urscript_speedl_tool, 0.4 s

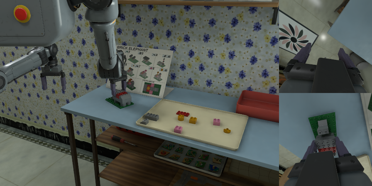R -127 559 1382, 0 100 0, 78 0 63, 62. L -466 495 1295, 0 100 0, 100 0 -8, 94. Base. Camera 626, 0 38 92, 100 1 0

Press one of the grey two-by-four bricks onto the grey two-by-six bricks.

speedl(in_tool([-0.008, -0.008, 0.036, 0.00, 0.00, 0.00]), a=5) # right
rq_move(113) # right
speedl(in_tool([0.000, 0.000, 0.000, 0.00, 0.00, 0.00]), a=5) # left
rq_move(0) # left
set_base([0.000, 0.000, 0.000])
